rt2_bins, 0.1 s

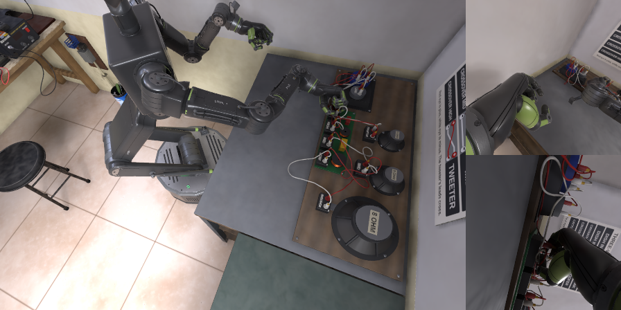R 645 -363 49, -2 -91 -41, 99 -7 10, 2, tips 17 34 106, 19 59 108, 6 43 72, -10 40 63, -22 40 56. L 492 4 143, 18 -77 -61, -97 -25 2, 10, tips 17 -29 107, 18 -65 108, 6 -43 74, -10 -40 66, -22 -39 59. Base. Camera 134 -775 807, 8 46 -88, 94 -33 -9

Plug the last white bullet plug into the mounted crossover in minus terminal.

0 128 128 130 128 128 128 239 128 128 128 128 127 128 128 128 129 128 128 128 128 128 129 128 128 128 128 128 128 228 128 128 128 128 128 128 128 128 128 128 128 128 128 128 128 128 128 128
